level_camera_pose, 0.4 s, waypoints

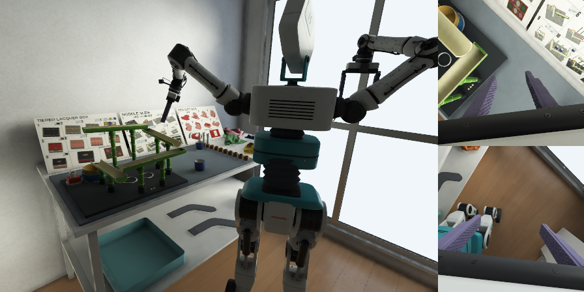R 687 60 1138, 0 100 0, 97 0 -26, 128. L -313 225 1283, -36 93 -5, -14 0 99, 62. Base. Camera 1285, 1 28 96, 100 -3 0
R672515535500600500597500474128 L422556571464593495486500599062 B500500500

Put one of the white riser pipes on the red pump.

R672515534 L444565598449585511520499598062
